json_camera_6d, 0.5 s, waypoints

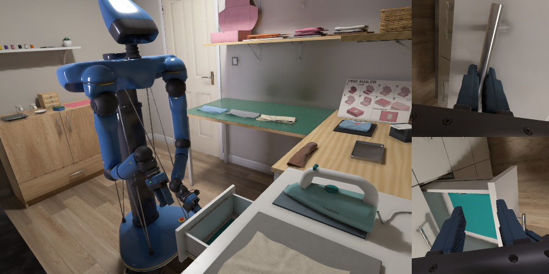R -163 274 1018, 45 89 -3, -61 33 72, 45. L -12 409 1238, 67 66 -34, 35 -69 -63, 12. Base. Camera 1380, -6 -93 -36
{"right": {"position": [-0.163, 0.274, 1.018], "rotation": [-0.654, 0.304, -0.693, -0.611, 0.328, 0.721], "gripper": 0.045}, "left": {"position": [-0.012, 0.409, 1.238], "rotation": [0.648, -0.302, 0.699, 0.355, -0.692, -0.628], "gripper": 0.012}, "base": [0.000, 0.000, 0.000]}

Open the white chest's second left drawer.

{"right": {"position": [-0.163, 0.274, 1.018], "rotation": [-0.654, 0.304, -0.693, -0.611, 0.328, 0.721], "gripper": 0.045}, "left": {"position": [-0.019, 0.407, 1.245], "rotation": [0.650, -0.301, 0.698, 0.354, -0.692, -0.629], "gripper": 0.034}, "base": [0.000, 0.000, 0.000]}
